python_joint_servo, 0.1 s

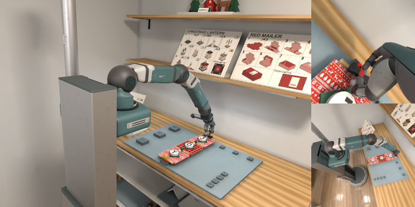R joints 1 85 53 7 -6, 773 0 930, -3 -6 -100, 100 6 -3, 11, tips 18 28 107, 18 64 108, 7 45 64. Torso joints 905. Base. Camera -484 -718 1582, 68 66 -30, 71 -70 5
arm.servo_j([0.017, 1.482, 0.926, 0.116, -0.097])
arm.gripper.move(0.011)
arm.move_thumb(0.018, 0.028, 0.107)
arm.move_index(0.018, 0.064, 0.108)
arm.move_middle(0.007, 0.045, 0.064)
torso.move(0.905)
base.move(0.000, 0.000, 0.000)

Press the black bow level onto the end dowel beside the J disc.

arm.move_thumb(0.018, 0.029, 0.107)
arm.move_index(0.017, 0.064, 0.108)
arm.move_middle(0.007, 0.043, 0.071)
